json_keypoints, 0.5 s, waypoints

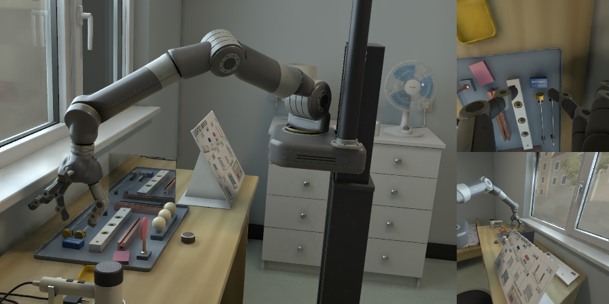R 650 410 102, 7 1 -100, 99 -16 6, 59, tips 0 -42 176, 30 123 158, 0 40 178, -30 123 158. Base. Camera 86 1724 653, 12 -96 -25, -99 -14 5
{"arm": {"points": [641.9, 408.3, 221.7, 611.2, 416.2, 99.4, 688.9, 403.8, 104.5], "thumb": [0.0, -42.0, 175.6], "index": [30.3, 123.2, 158.4], "middle": [0.0, 40.1, 178.2], "ring": [-30.3, 123.2, 158.4]}, "base": [0.0, 0.0, 0.000]}

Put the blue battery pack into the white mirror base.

{"arm": {"points": [669.8, 403.1, 207.5, 634.2, 407.1, 86.3, 713.2, 398.7, 88.9], "thumb": [0.0, -41.9, 175.7], "index": [30.3, 125.1, 156.6], "middle": [0.0, 40.4, 178.2], "ring": [-30.3, 125.1, 156.6]}, "base": [0.1, 0.0, 0.000]}
